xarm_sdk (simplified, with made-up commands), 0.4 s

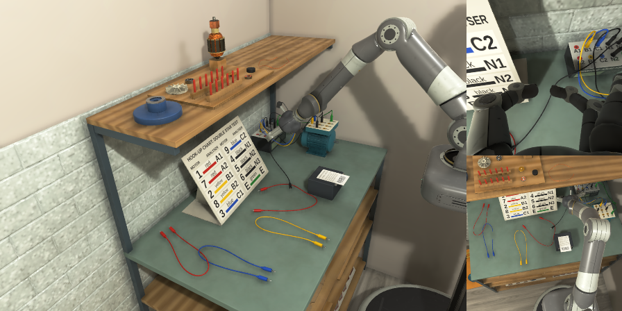R 803 -142 158, 70 -5 -71, -15 -99 -8, 20, tips 0 -23 158, 30 124 157, 0 20 160, -30 122 159. Base. Camera 160 1200 910, 47 -73 -49, -86 -51 -6
arm.set_servo_cartesian([803.3, -142.3, 157.9, -174.0, -44.5, -13.0])
arm.set_gripper_position(110)
arm.move_thumb(0.0, -22.7, 157.8)
arm.move_index(30.3, 124.4, 157.1)
arm.move_middle(0.0, 20.3, 160.2)
arm.move_ring(-30.3, 122.1, 159.3)
base.move(0.0, 0.0, 0.0)

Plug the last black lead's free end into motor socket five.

arm.set_servo_cartesian([741.5, -107.7, 92.7, -176.5, -27.1, -14.1])
arm.set_gripper_position(109)
arm.move_thumb(0.0, -22.8, 157.6)
arm.move_index(30.3, 124.3, 157.3)
arm.move_middle(0.0, 20.6, 159.9)
arm.move_ring(-30.3, 125.1, 156.6)
